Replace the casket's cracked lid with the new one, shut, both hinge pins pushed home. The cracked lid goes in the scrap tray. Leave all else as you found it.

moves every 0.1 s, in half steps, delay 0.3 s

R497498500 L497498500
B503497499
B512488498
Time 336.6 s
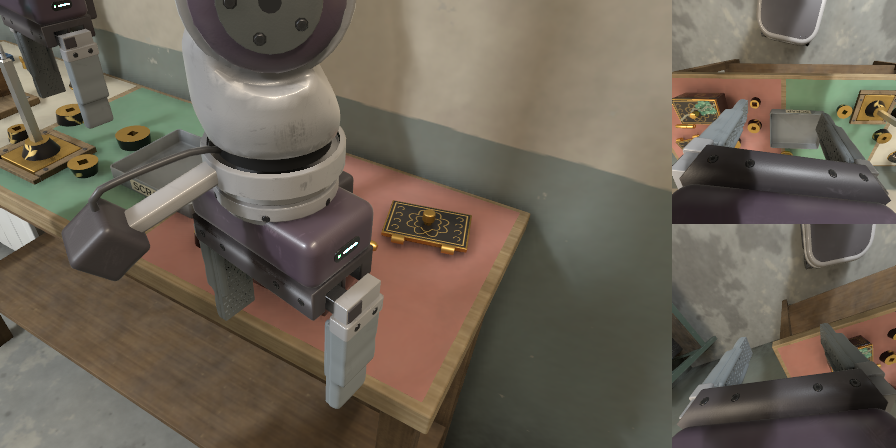C540 R492572305499600500424499565094e464450301 L428566381500600500424500565094e393449369

B523477496
B532468494
B538462492
B538461492
B535465493
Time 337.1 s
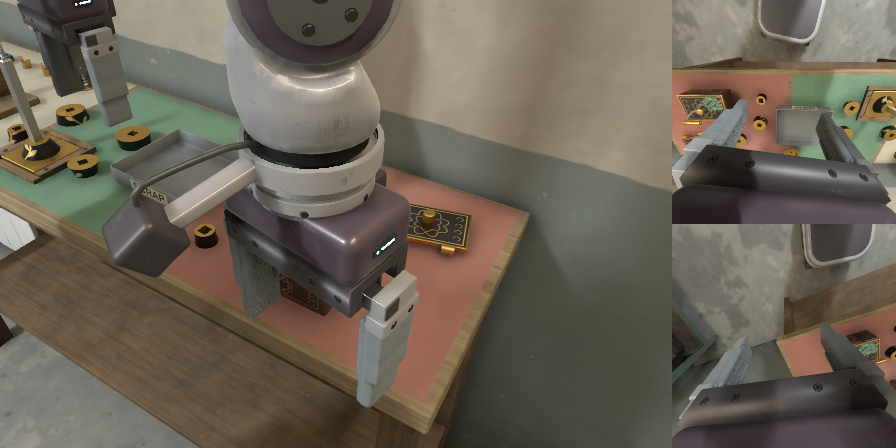C540 R500571305500600500425500566094e471450301 L436565382501600500424501565094e400449370

B527473494
B517483496
hold
hold
hold
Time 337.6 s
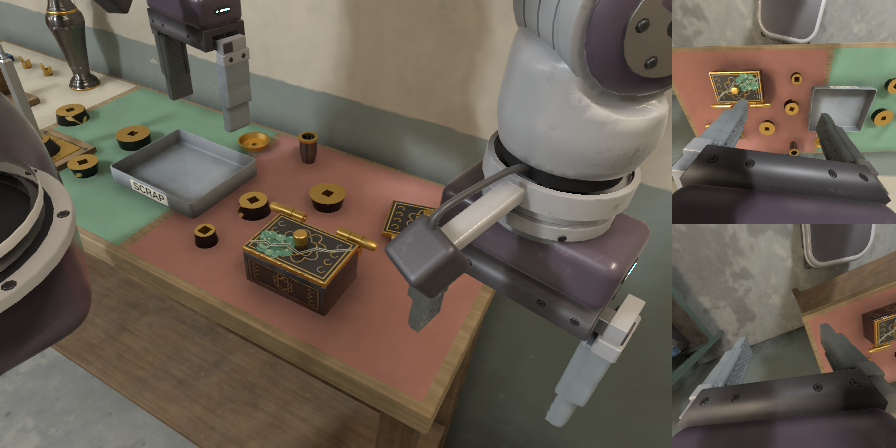C540 R528572304498600500427499568094e497450300 L466566382500600500426500567094e428449371

hold
hold
hold
hold
hold
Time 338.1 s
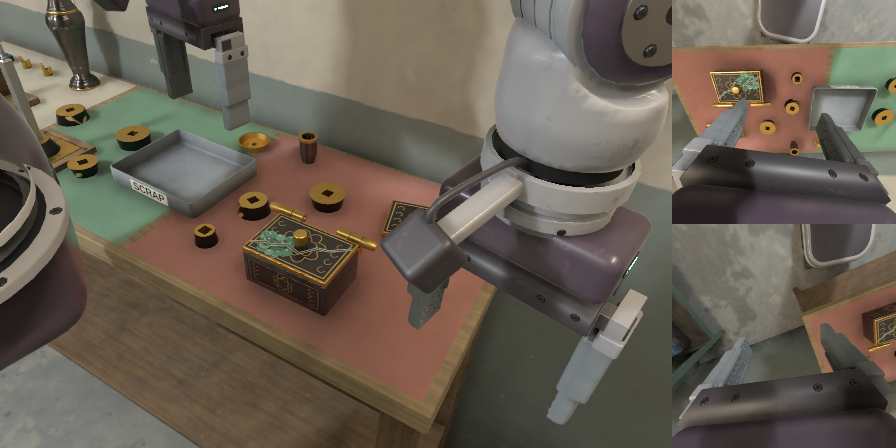C540 R527571303499600500427499568094e499450300 L465565382500600500426500567094e430449371

hold
hold
R494504519500486500500 L503510503500514500500
R490512539500470500500 L509520505500528500500
R487518555500458500500 L513528509500540500500
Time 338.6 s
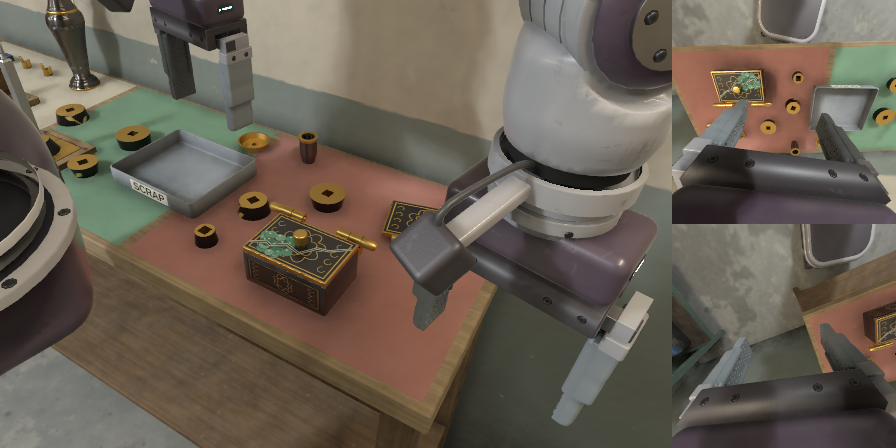C540 R527572303499600500427499568094e499450300 L465565382500600500426500567094e430449371

R485518564500452500497 L514534512500548500496
R483520567501448498500 L514536512500552500500
R481520568501446498494 L513536509498552499490
R483520569501446498500 L513536509500552497500
R483522569502446501495 L515536510501552498493
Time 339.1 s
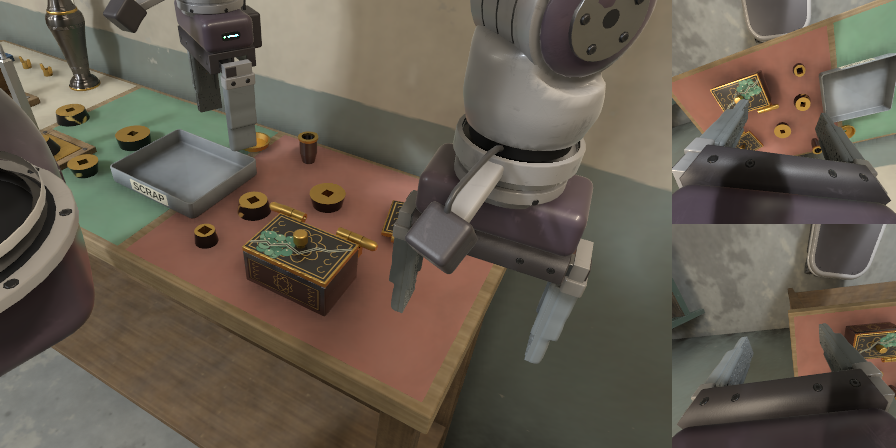C540 R525576316499600499408499540091e500453307 L469573384499600500452500588090e436454373

R483522569502446501500 L516538509501552498500
R483520569501446498495 L516538509500552500494
R483520569501446498500 L515536510500552500500
R483520569503446500494 L515534510501550498493
R483520569503446500500 L515534510500548497500
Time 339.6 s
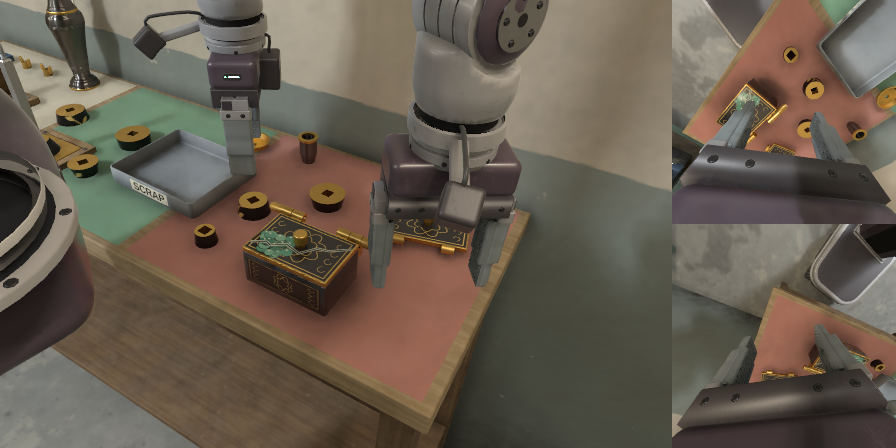C540 R521582334499600499400499491075e501458321 L474583386500600500499500600069e443463376

R483520569503448500495 L513530509500546497484
R483522569500446500500 L509524508500536500500
R484522568500446500494 L505516504500524500500
R484520565503450500500 L502506501501512498500
R485516561503454500488
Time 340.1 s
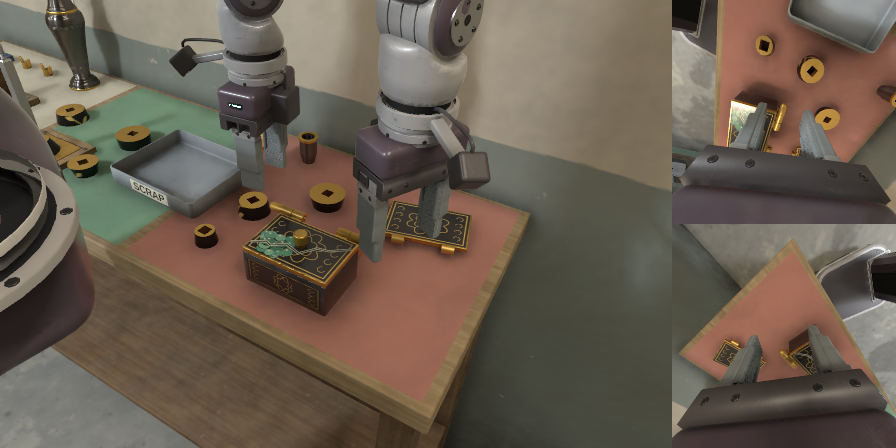C540 R517589353500600499417499444064e498465334 L478593389500600500543500590047e449472378

R488512548501462498500 L498498499
R493508533501474498500
R496504517503486500500
hold
hold
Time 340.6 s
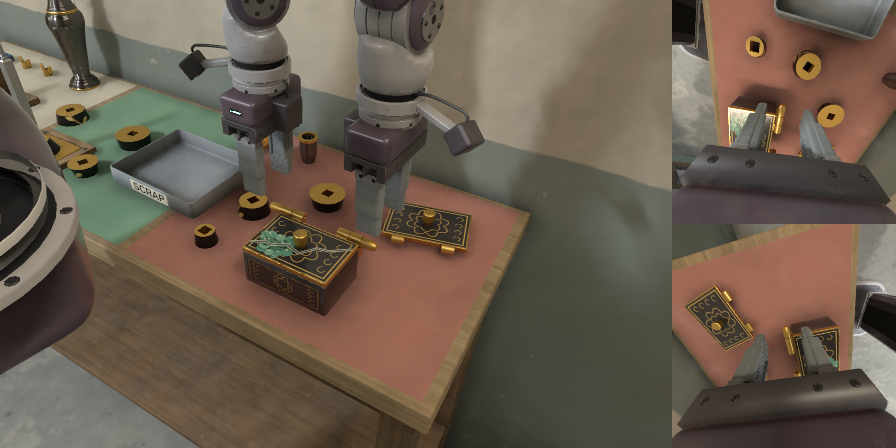C540 R514594368500600499447499415046e495472344 L479594390500600500550500587047e450474379

hold
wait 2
L496498499
R496496499
hold
hold
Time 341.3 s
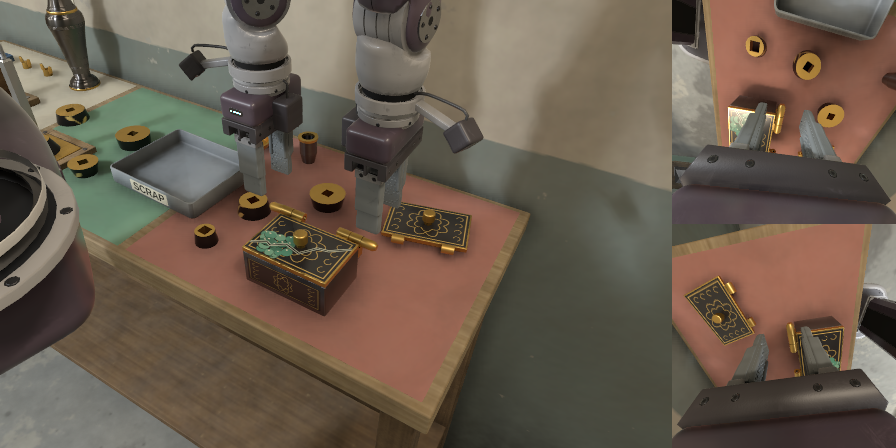C540 R514594370500600500450500413046e495473345 L479594390500600500550500587047e450474379

hold
R498516490500502500500 L500514497
R497532485500504500500 L501532496500502500500
R499540486 L501540496
R499540492498502499480 L500538497500500500480
R497536495 L497532497
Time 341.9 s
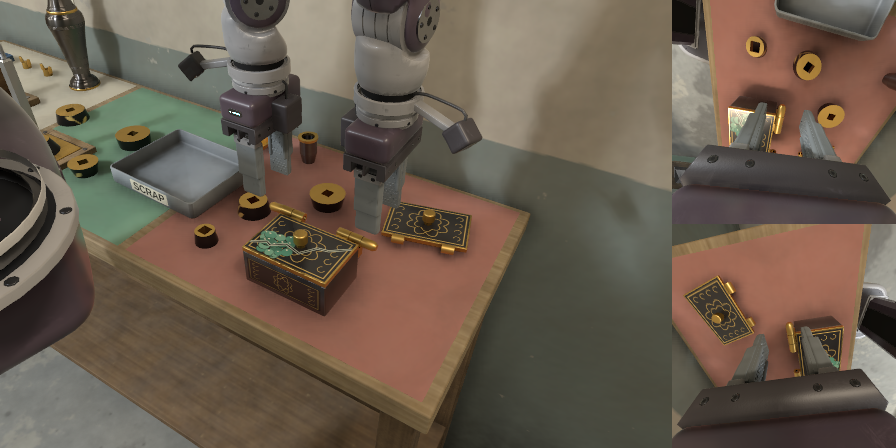C540 R513595369500600500450500414046e495474345 L479595389500600500550500587047e450475379

R497528497500500500500 L498526499
R496514499 L498514499
hold
R498498499
R498498499500500500474 L498498499500500500474
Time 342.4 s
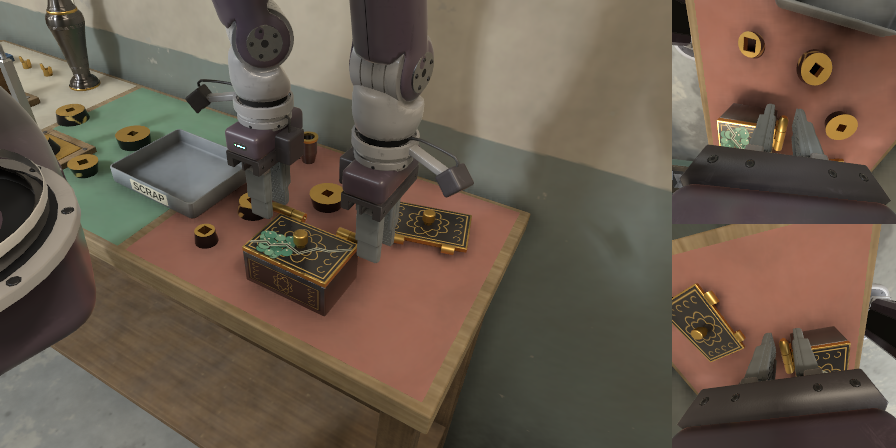C540 R513606367500600499448499414026e498482348 L479605389500600500550500586027e454484379

hold
L497498500
hold
hold
L498498499
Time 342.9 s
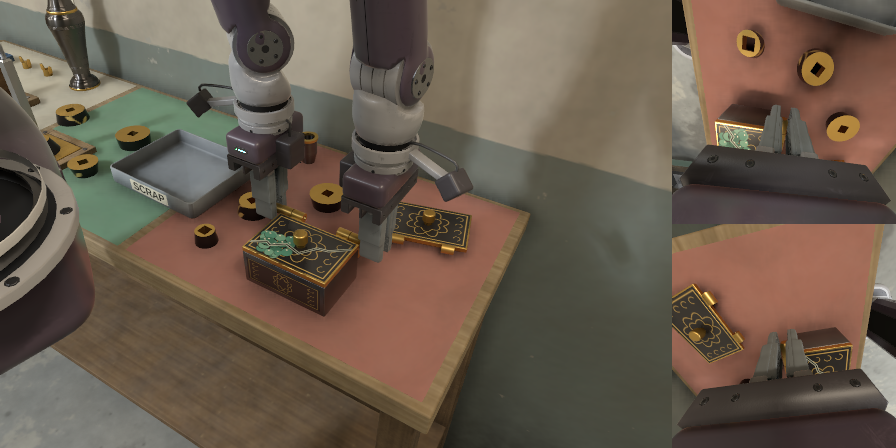C540 R513606367500600499448499414012e498483348 L479606389500600500550500586012e454484379

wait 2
R503498497 L493498502
R508498494 L488498505
R512498492 L485498508
R511498491 L485498508
R511498491 L486498507
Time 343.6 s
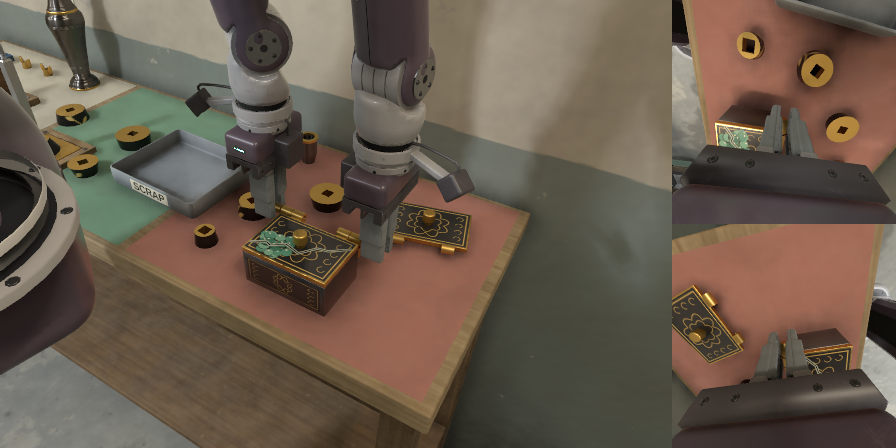C540 R514606366500600499448499414012e498483348 L478606389500600500550500586012e454484379

R509498492 L485498505
R504498495
hold
R498498499
hold
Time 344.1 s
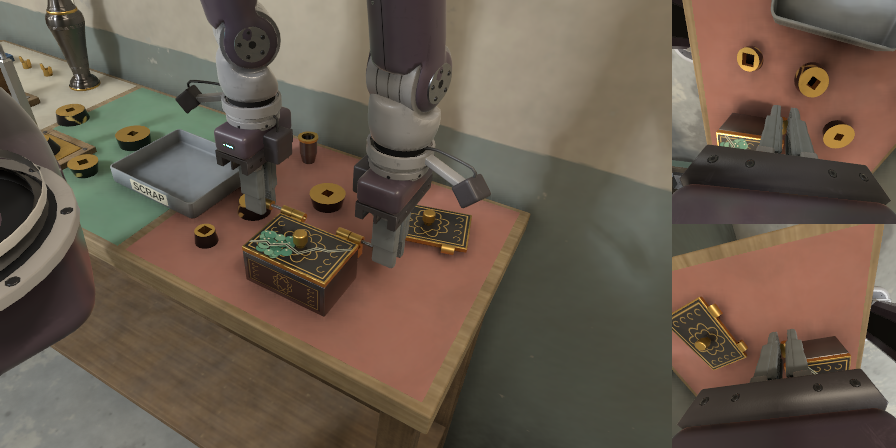C540 R517606364500600499448499414012e501483346 L475606391500600500550500586012e452483381

R498498499501500498516 L498498499498500499516
hold
L497498500500500500500
hold
R498494499 L498496499
R498476499500502500500 L498478499
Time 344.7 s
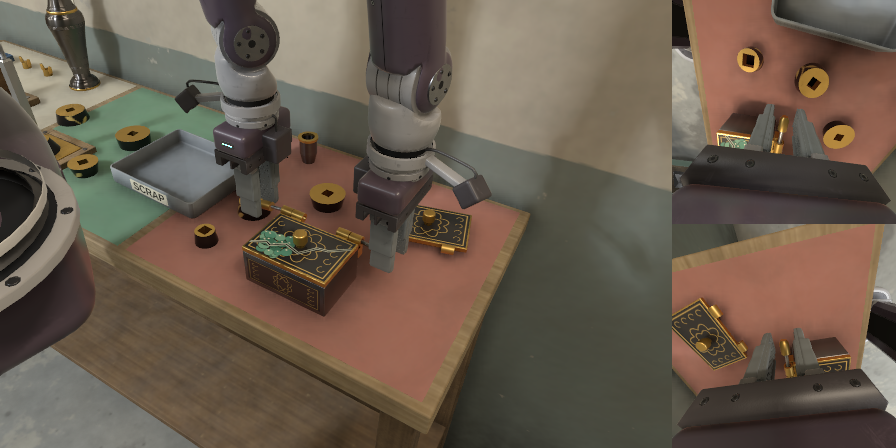C540 R517606364500600500448500414028e501483346 L475606391500600499550500586028e452483382

R500458497500506500500 L498460499
R509462492500522500500 L505450485
R520478486500540500500 L516452469
R528488482500550500500 L533470446
R531488482500552500500 L548488431500500500503
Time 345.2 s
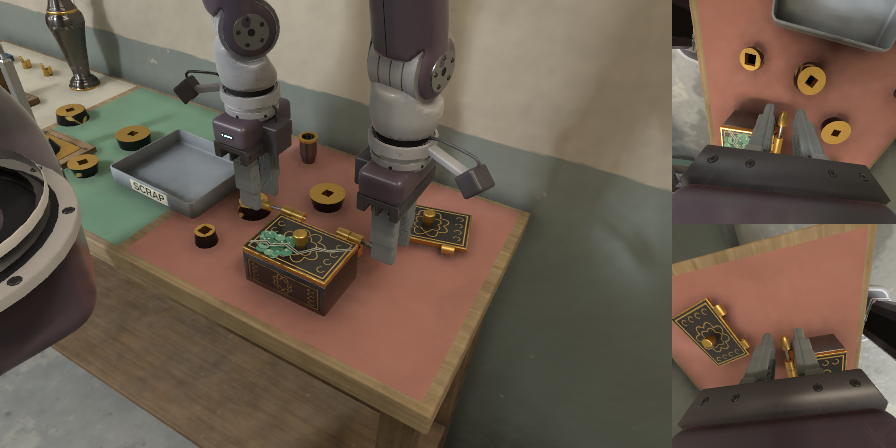C540 R518602364500600500447500415028e500479344 L475601391500600500550500586028e451479381

R531488482500554500500 L551498425
R528490482500552500500 L544500430498500499515
R526490482500550500500 L533498446
R524490484501548498500 L523498464
R519490487501538498500 L508500481
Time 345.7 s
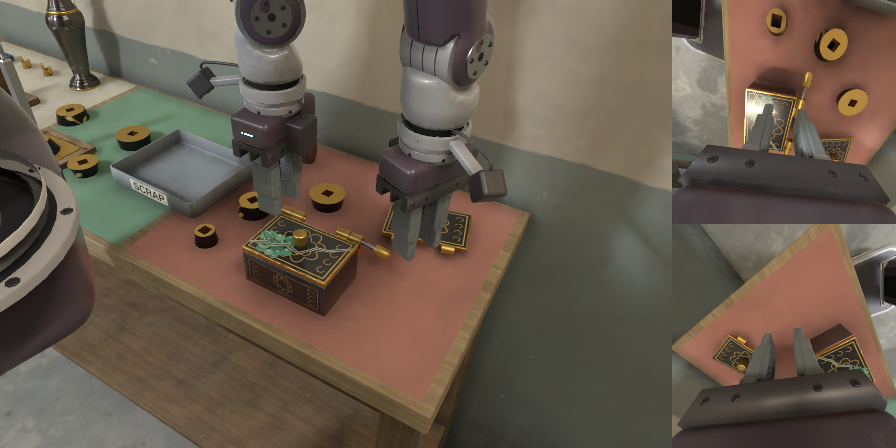C540 R525598360500600500415500447028e503476340 L485595377500600500550500587031e453476370

R512492492500526500500
R505496497500514500500
hold
hold
hold
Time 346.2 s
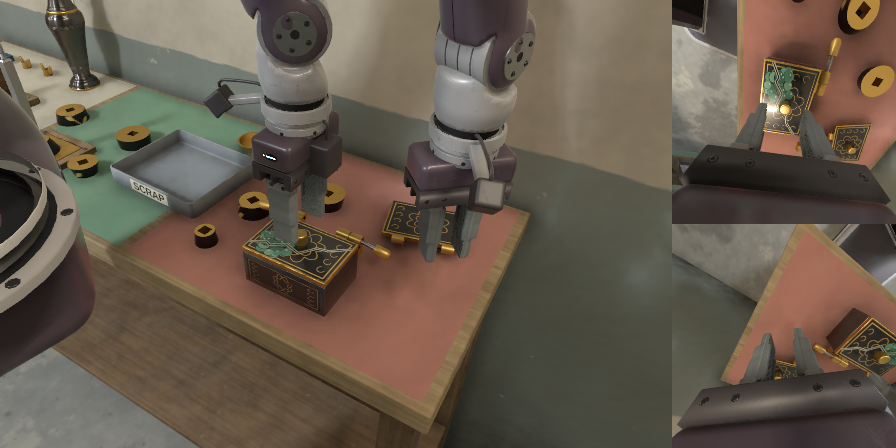C540 R531596356500600500402500482028e506475336 L491595368500600499550500586046e455478364

hold
L499514502502500501500
L499532502503500500486
L499536502
L497528500
L496514499
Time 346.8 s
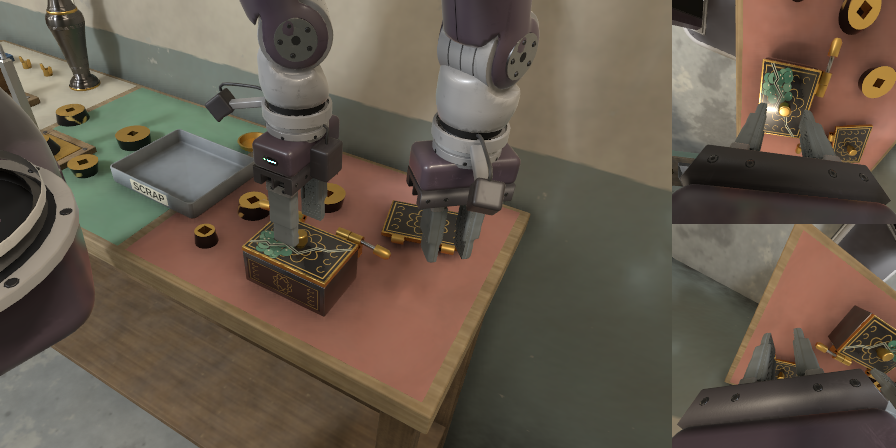C540 R531596356500600500401500484028e506476336 L491597369500600500550500587045e455479364

L498502499
hold
L497498500500500500468
hold
hold
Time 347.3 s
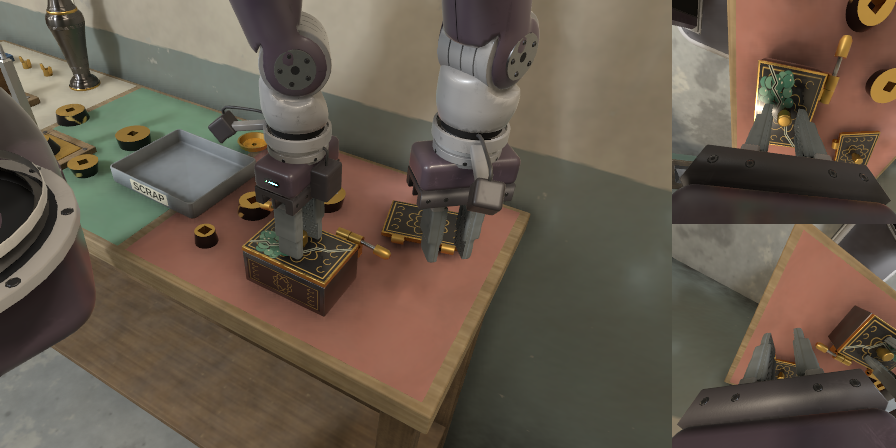C540 R532596356500600500401500484028e506476336 L491603369500600500550500587032e457484364

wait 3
L497488500
L497476500
L497462500
L495452503
L476454522
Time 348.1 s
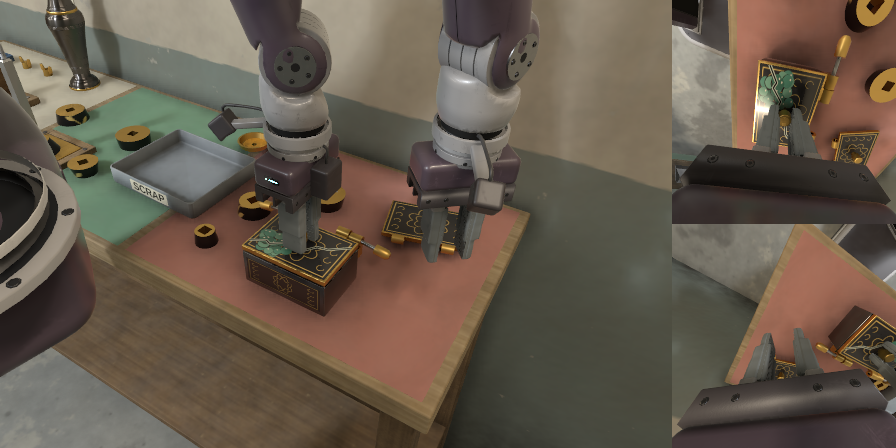C540 R532596356500600500401500484028e506476336 L491601369500600500550500586017e457483364

L457464545500502500500
L441480563
L433494572
L428502575
L427502577502502501500
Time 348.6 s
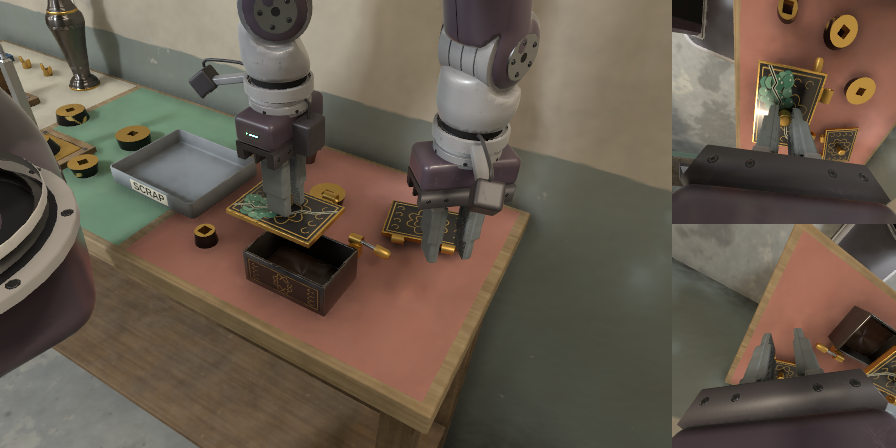C540 R532596356500600500401500484028e506476336 L486592373501600500551499586017e452474367

L427500577
L427500577
L427502577
L427502577
L427502577502502501500
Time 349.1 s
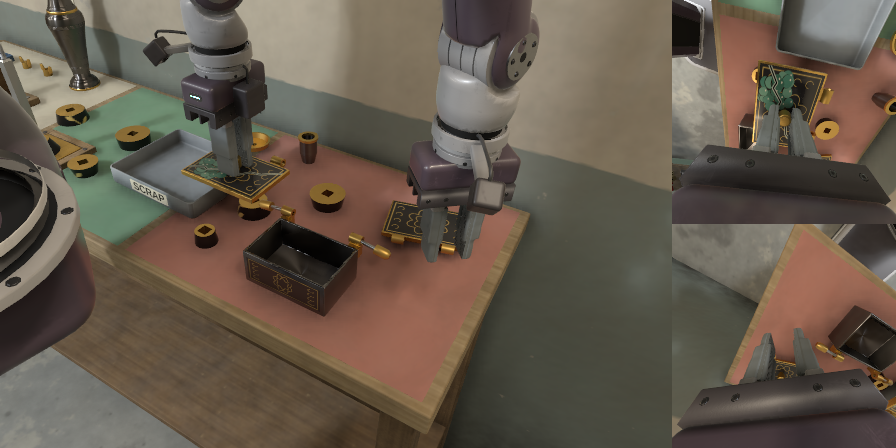C540 R532596356500600500401500484028e506476336 L466592395501600500552499586017e444469382

L429504577
L435518570
L442530561500502500500
R498498499 L457534545
L472530526502500501500
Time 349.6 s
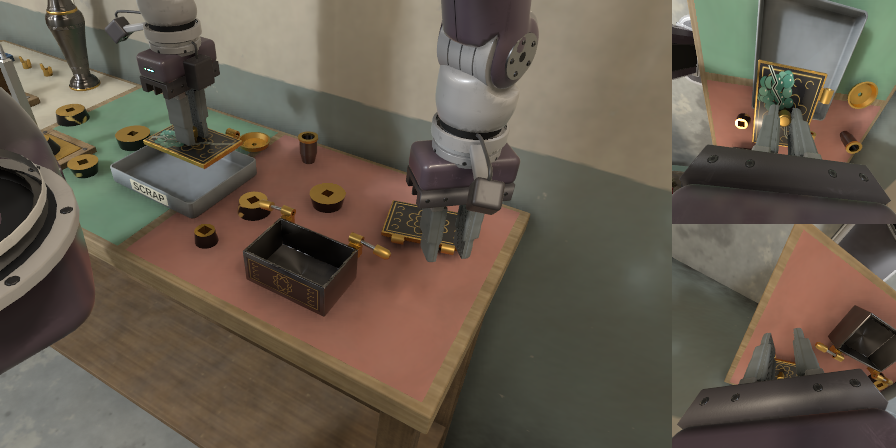C540 R531596356500600500401500484028e506476336 L447593415500600500552499585017e433469399

L488518511
L496504502
hold
hold
L500522497
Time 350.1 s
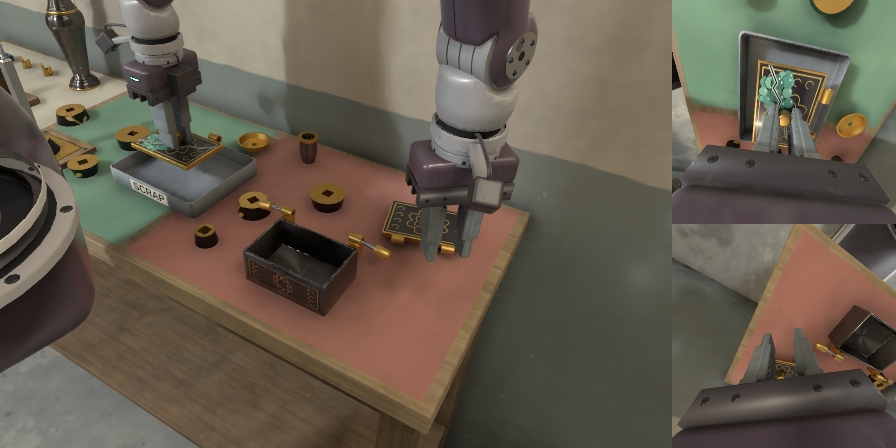C540 R531596356500600500401501484028e506475336 L439601424500600500553500585017e428476409

L498546496
L498548496
L498538499
L497526497
L498516499
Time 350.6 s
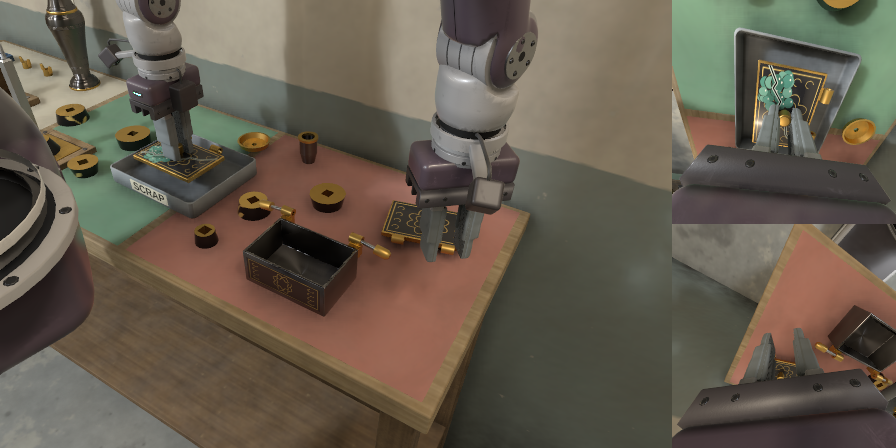C540 R531596356500600500401501484028e506475336 L439607423500600500553500585017e430481410

L498508499
hold
hold
L500498500
hold
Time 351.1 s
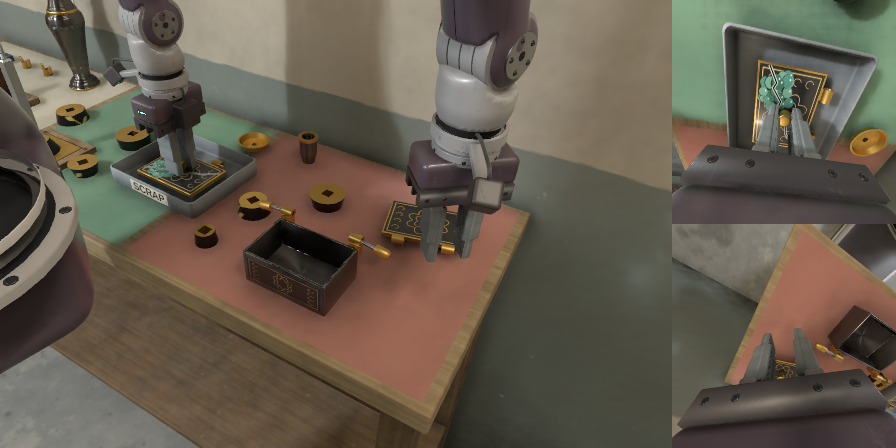C540 R531596356501600500401501484028e506475336 L439613423500600500553500585017e431487412

L498498499
hold
L498498499500500500519
hold
hold
hold
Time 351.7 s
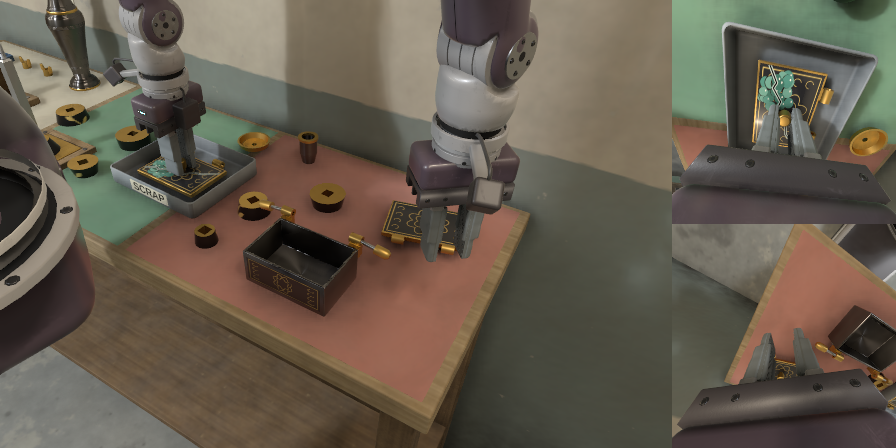C540 R531596356500600500401500484028e506475336 L439613423500600500553500585022e431487412

L498498499
R499498507500512500500 L498482499
R500500518500526500500 L500458497
R501502527500538500500 L509440489
R501502533500548500500 L519432474500498500500
R501502535500552500500 L540446453
R503502537501552498500 L561468431498498499500
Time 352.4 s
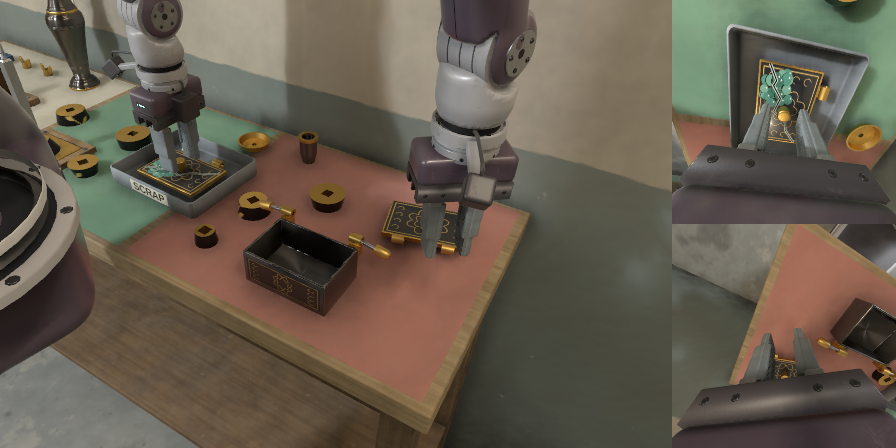C540 R532596357500600500400500491028e506476337 L439610423500600501553500585036e430483411

R501502535503552500500 L570482421498496499500
R503502537502554501500 L570486421
R502502538502554501500 L557490436
R500502537500554500500 L540492453
R499502538501554498500 L521496473
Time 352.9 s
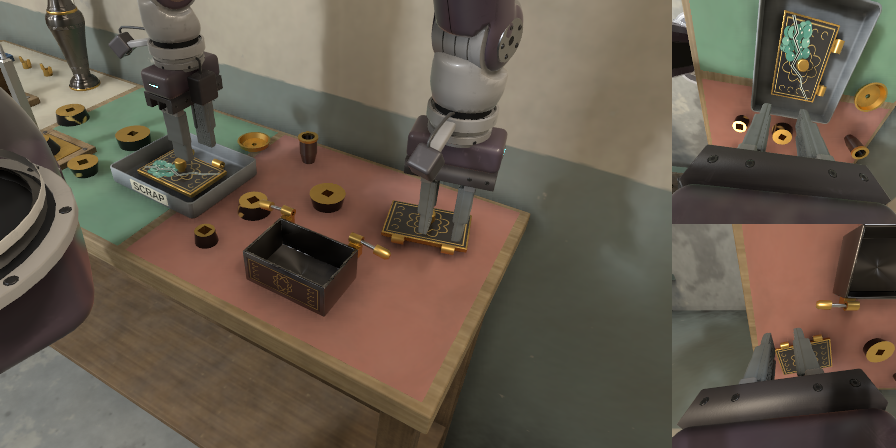C540 R532597368501600500408501540028e505480342 L451597410500600501551499586036e437472397

R500502537501552498500 L506498490
R500502537503554500500
R502504538502554501500
R501508533502554501500
R501508533501552498500
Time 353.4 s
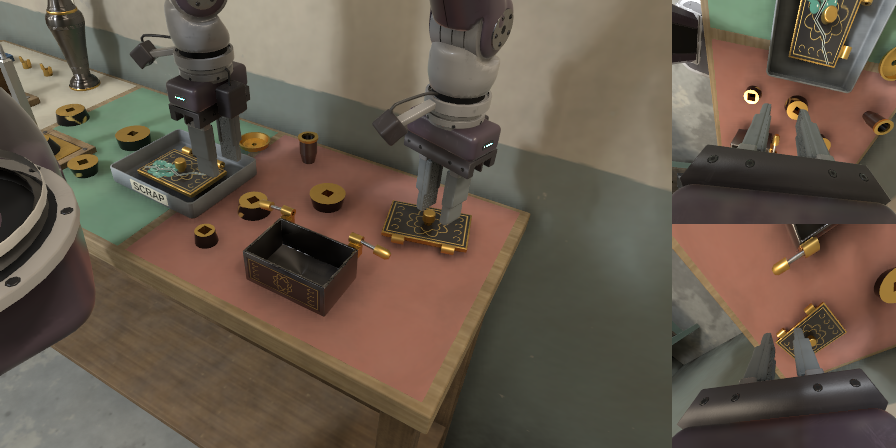C540 R533598377501600499435501576028e504485347 L461595400500600501551499586036e442472388

R500512531501552498500
R499514528502552501504
R501516527503552500500
R500520524501550498514
R500518518501540498500
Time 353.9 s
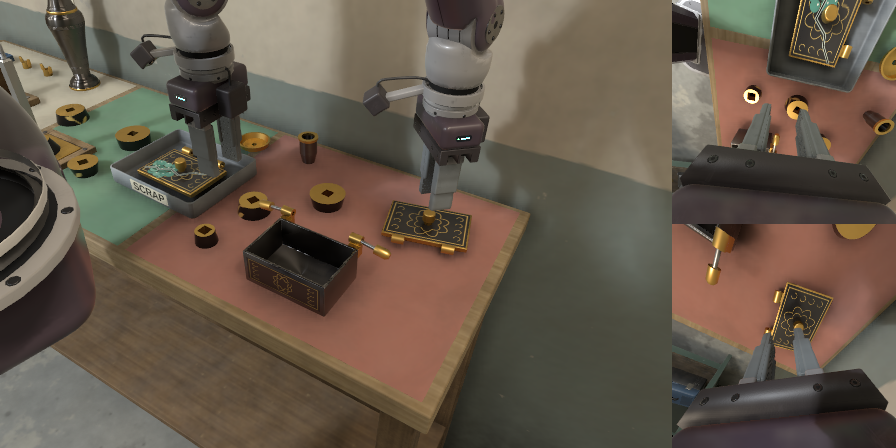C540 R534601387500600499485501599028e503492351 L461595400501600500551500586036e442472388

R501512511502528501500
R499506504502514501500
hold
R498498499501500498500
hold
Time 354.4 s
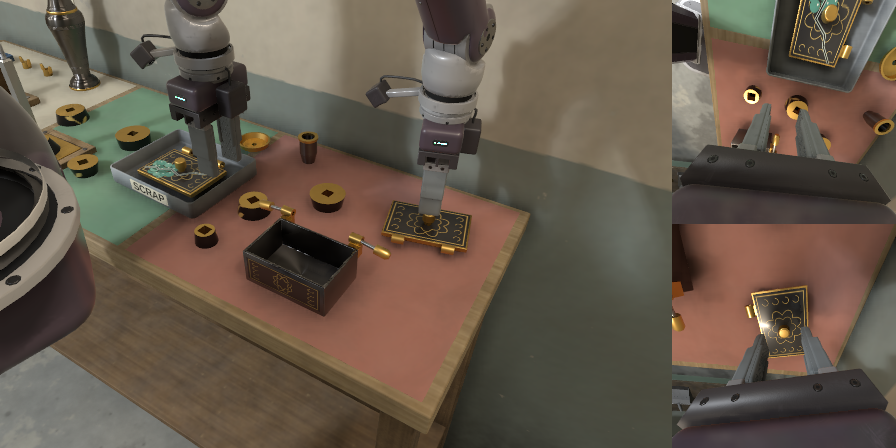C540 R534606393500600499525501597046e503500354 L461595400501600500551500586036e442472388

R498500499
R500514497500502500500
R502532494500504500486
R504538495
R501534496
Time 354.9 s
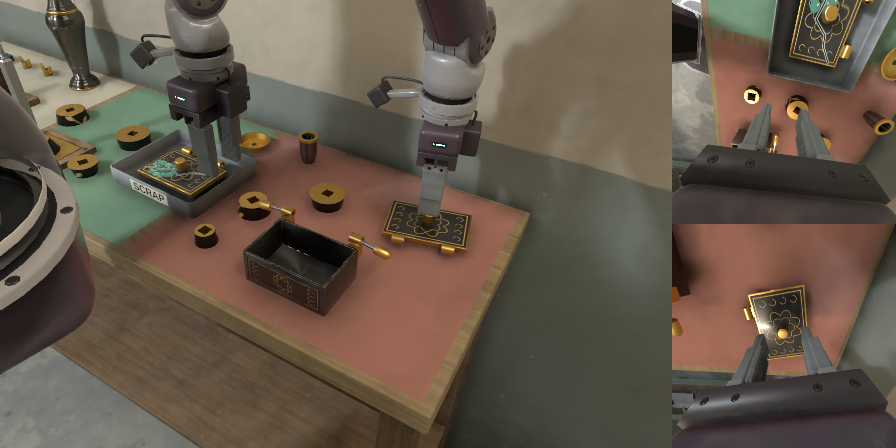C540 R534606393500600500527500596046e503500354 L461595400501600500551500586036e442472388

R498520499
hold
hold
R498498499501500498468
R498498499
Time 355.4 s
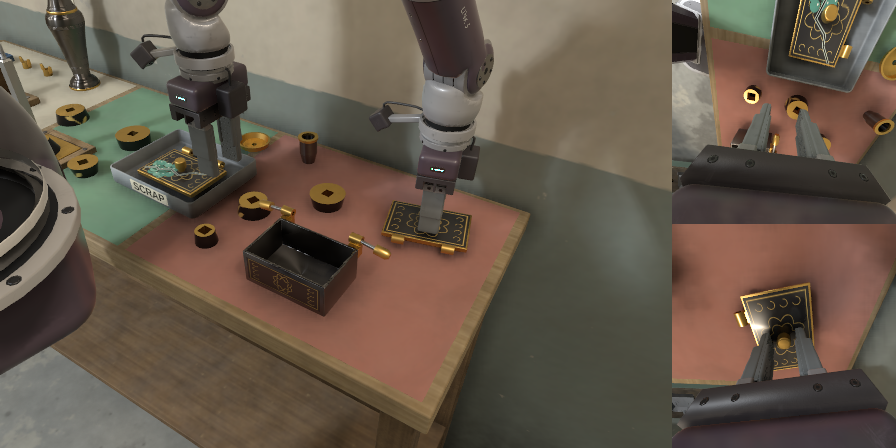C540 R535615392500600499529501596032e504508354 L461595400500600500551500586036e442472388

hold
hold
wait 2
R497476497500494500500
R494454498500484500500
R490446497500468500500
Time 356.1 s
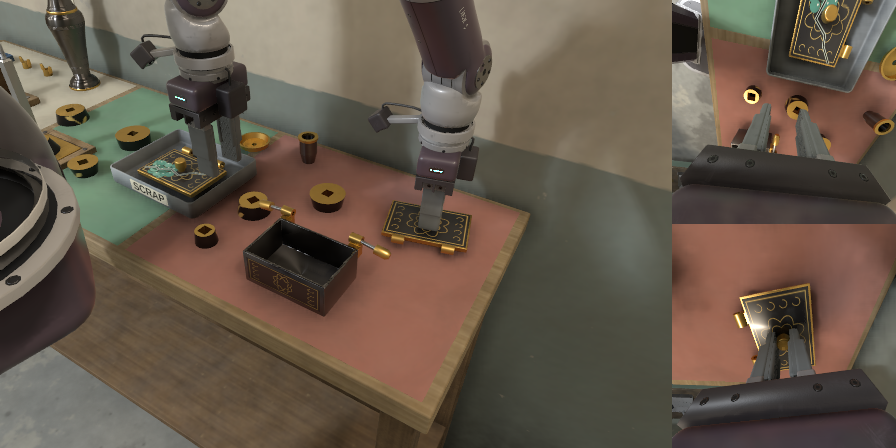C540 R535615393500600500529500596017e504508354 L461595400500600500551500586036e442472388

R487448494500454500500
R485450493498446499500
R484454491498444499500
R481458492499444502500
R479460490499444502500
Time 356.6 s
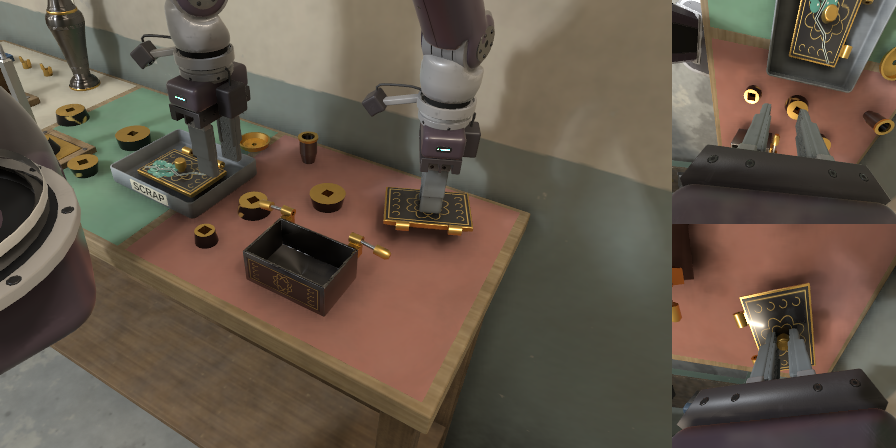C540 R534606392501600501507499600017e502498353 L461595400500600500551500586036e442472388

R475466489498444499500
R472472487498444499500
R468478486500444500500
R465482486500444500500
R462490483499444502500
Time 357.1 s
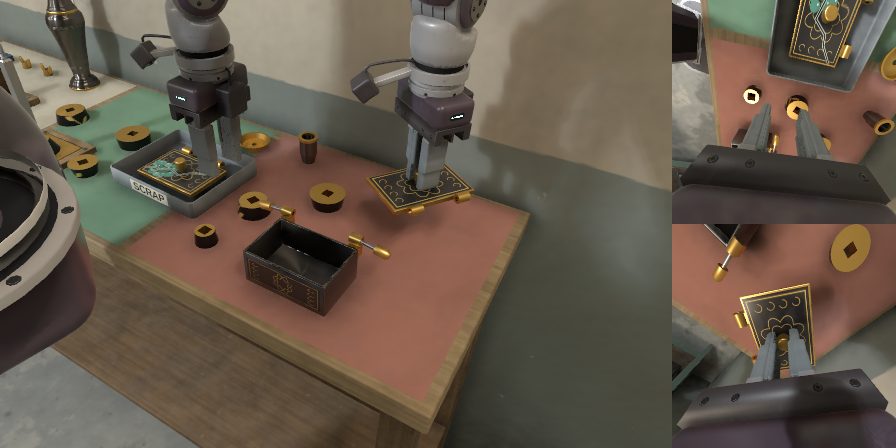C540 R529595390501600500455500589017e499486352 L461595400500600500551500586036e442472388

R459494481497444500500
R454496479498444499500
R456496481500444500500
R456498481500444500500
R456498481500444500500
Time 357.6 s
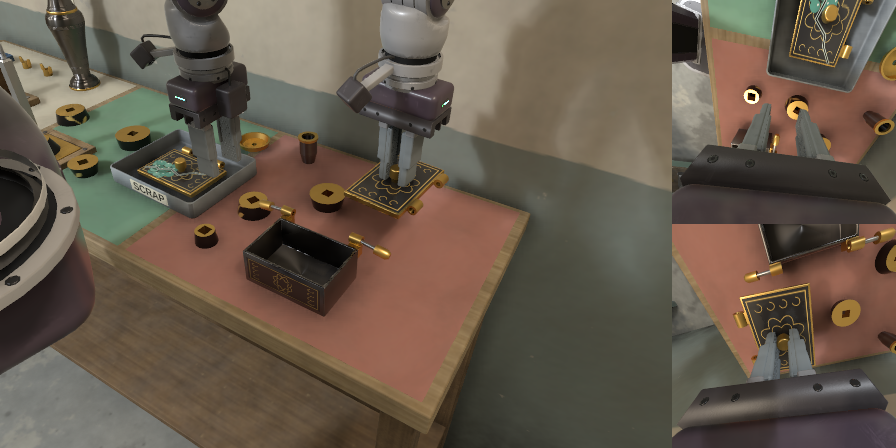C540 R519592386500600500416500554017e494479350 L461595400500600500551500586036e442472388

R454498479500444500500
R454498479500444500500
R456496481498446499500
R456498481498444499500
R456498481500444500500
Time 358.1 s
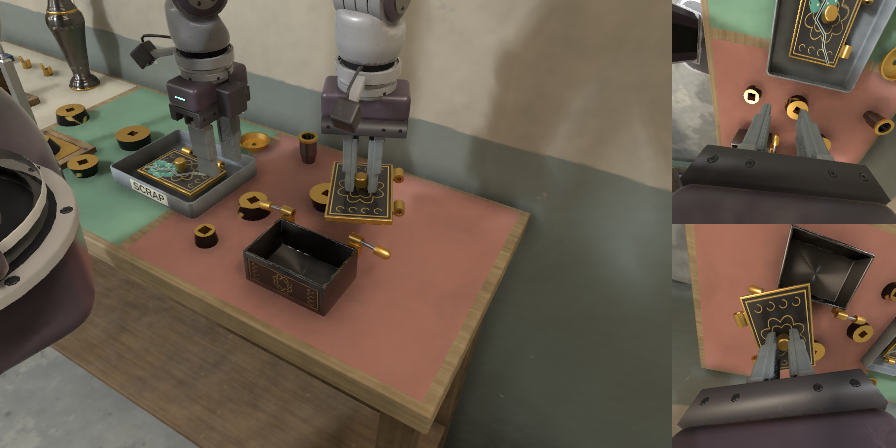C540 R508592381500600501400500504017e489474350 L461595400500600500551500586036e442472388

R454498479499444502500
R456500481499444502500
R456502481500444500500
R459504481500446500500
R460504482500450500500
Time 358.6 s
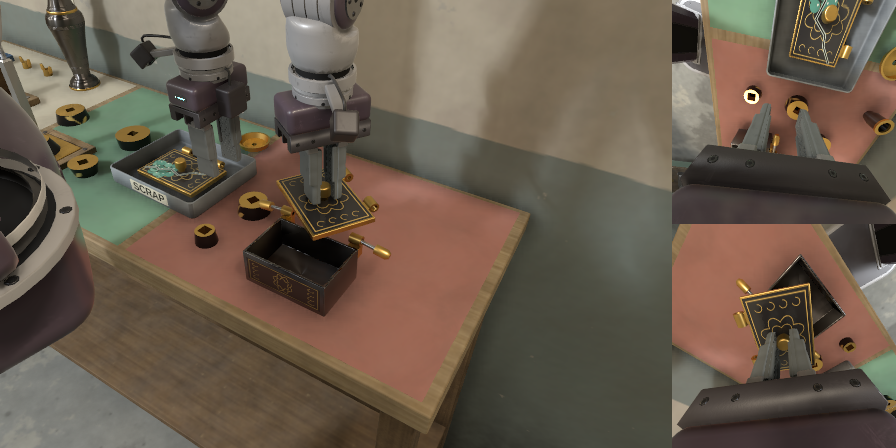C540 R496592376500600500412500453017e483470349 L461595400500600500551500586036e442472388

R469504484498460499500
R479502490500472500500
R487500494500486500500
hold
R498498499
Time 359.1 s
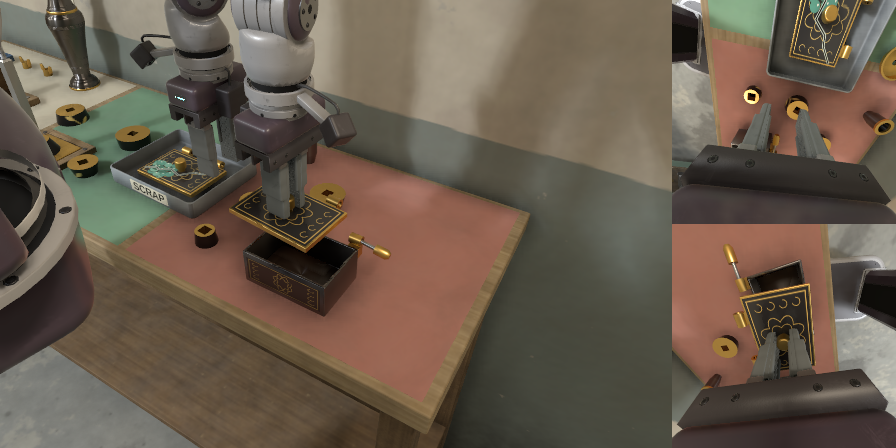C540 R486593371500600500443500418017e477469350 L461595400500600500551500586036e442472388

hold
hold
hold
R511502491499500504500
R521506481498502509500
R524506478499502510500
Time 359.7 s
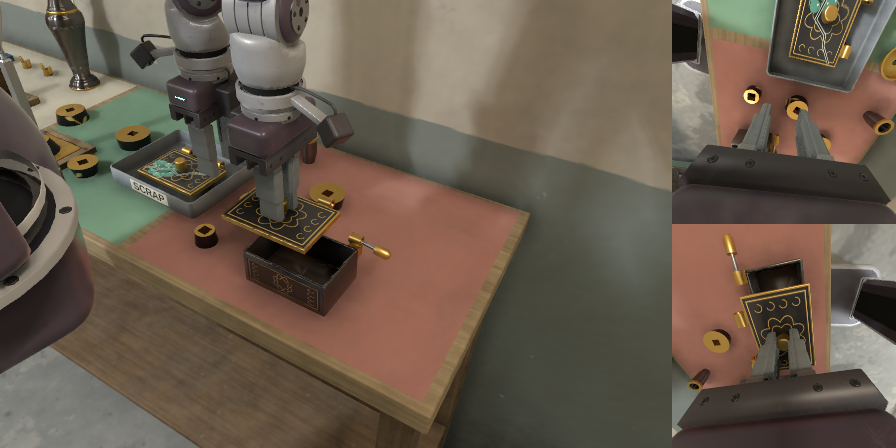C540 R484594370500600500449500414017e476469350 L461595400501600500551500586036e442472388

R518504482498502509500
R511506491
R503508497
R498510499499500502500
R498510499498500506500
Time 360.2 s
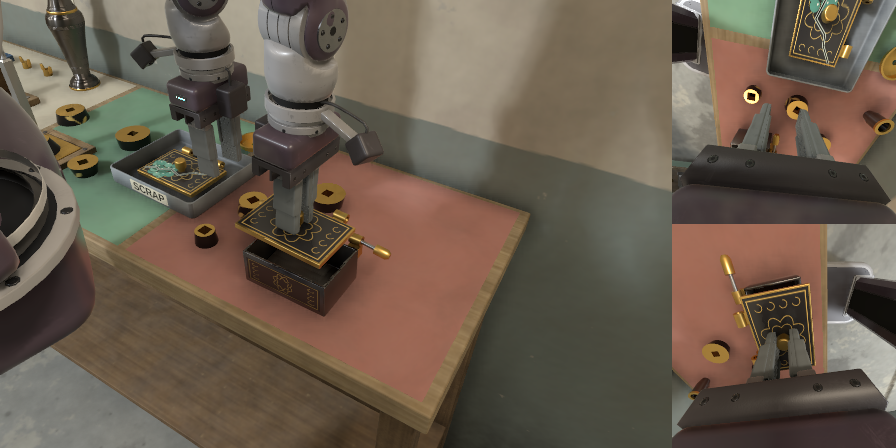C540 R489596367492600498448495415017e483471348 L461595400500600500551500586036e442472388

R498508499
R500506497500500503500
R501502498
R503498497
R503498497
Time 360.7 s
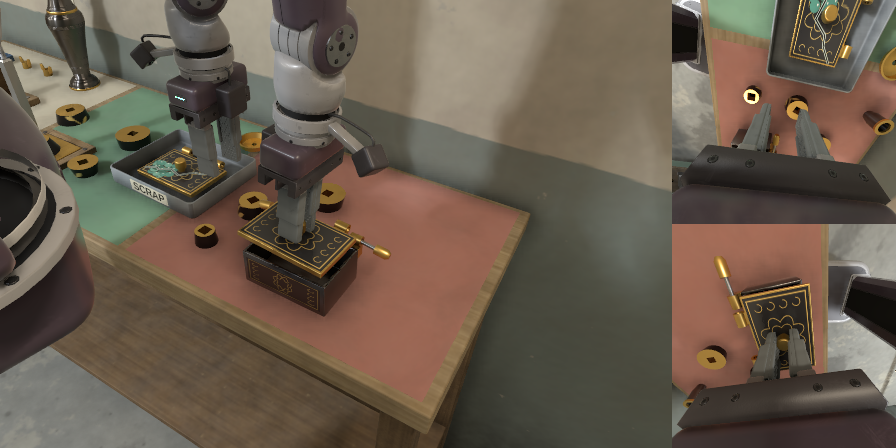C540 R489599367490599497448492415017e485475349 L461595400501600500551500586036e442472388

R501500496
R500502497500500497500
R498504499497500495500
R498508499495500493500
R498508499495500490500
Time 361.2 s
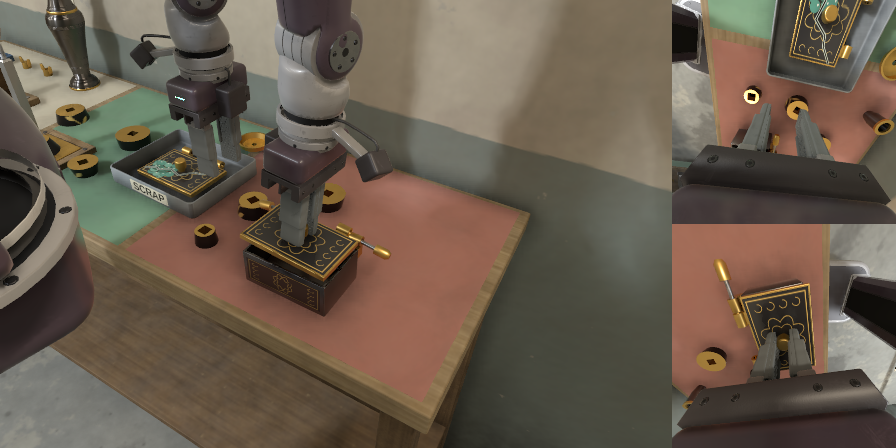C540 R490600366489599497448492415017e486476349 L461595400501600500551500586036e442472388

R499504502
R500500503498500496500
R500500503
R500498503
R499500502504498498500
